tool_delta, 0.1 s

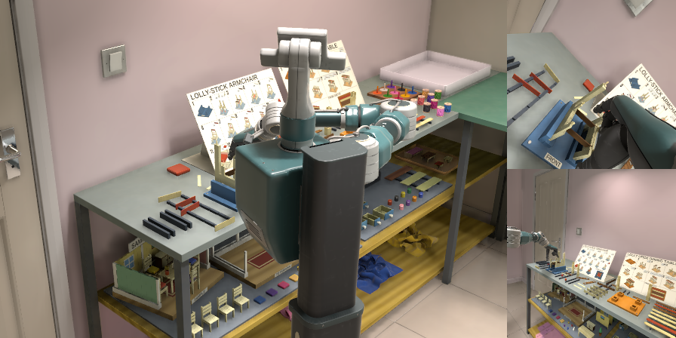R -20 912 1937, -1 98 19, -76 -13 64, 70, tips 15 -11 123, 16 104 124, 6 43 76, -10 40 66, -21 39 60. Base. Camera 1037, 0 43 90, 100 -1 0

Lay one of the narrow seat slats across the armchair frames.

R500500500500500500499t500502501i500499500m500500499r500500500l500500500
